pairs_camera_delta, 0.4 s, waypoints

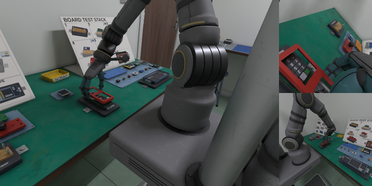R -168 -5 581, -9 87 48, -59 35 -73, 43, tips 13 12 105, 16 67 105, 3 68 105. Base. Camera 341, 9 -87 -49

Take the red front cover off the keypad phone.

position x=-7 y=+4 z=-14 rotation rx=-0.1 ry=+0.0 rz=+0.0 grip=-15 thumb thumb_x=+2 thumb_y=+33 thumb_z=-10 index index_x=+1 index_y=-23 index_z=-5 middle middle_x=+0 middle_y=-14 middle_z=-3 | base forward=+0 left=+0 turn_left=+0.0
